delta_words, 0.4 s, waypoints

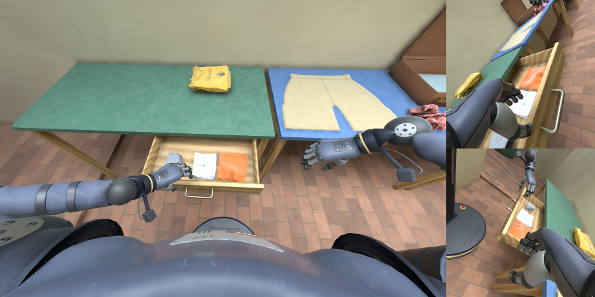R 320 469 216, 1 100 0, -99 1 14, 44, tips 14 18 124, 21 76 125, 4 76 125, -13 77 122, -28 79 109. L -162 578 201, 17 97 15, -73 23 -64, 53, tips 15 -14 125, 21 -82 126, 4 -82 126, -12 -82 122, -27 -81 109. Base. Head 3 58. Camera 1401, 0 85 53, 100 0 0

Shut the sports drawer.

R right 0 open 1t500500500i500500500r500500500l500500500 L right 24 down 14 near 26 tipaway 3 ccw 11 tipright 2 close 15t500493500i500509500m500510500r500508500l500507500 B500500500 E499500
